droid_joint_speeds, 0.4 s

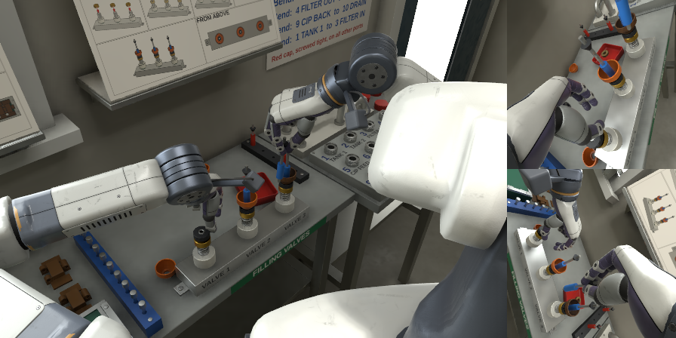R joints 85 21 -58 98 80 -77 -8, 534 47 1053, 24 6 -97, 20 97 11, 0, tips 15 41 124, 24 51 125, 6 53 125, -10 42 60, -21 40 54. L joints 92 61 -87 131 61 -77 66, 483 192 923, 0 0 -100, -99 12 0, 27, tips 20 -30 123, 24 -73 125, 6 -73 126, -10 -40 66, -21 -39 59. Torso joints 589. Base. Camera -88 153 1484, 79 -6 -61, -8 -100 0

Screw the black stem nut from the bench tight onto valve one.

[-0.01, 0.00, 0.00, -0.01, 0.00, 0.00, -0.01, 1.00, 0.000, 0.000, 0.000, 0.000, 0.000, 0.000, 0.000, 0.000, 0.000, 0.000, 0.000, 0.000, 0.000, 0.000, 0.000, -0.01, 0.14, 0.02, 0.07, 0.02, 0.03, -0.07, 0.57, -0.005, 0.015, 0.000, 0.000, 0.000, 0.000, 0.000, 0.000, 0.000, 0.000, 0.000, 0.000, 0.000, 0.000, 0.000, 0.000, 0.000, 0.000, 0.000]
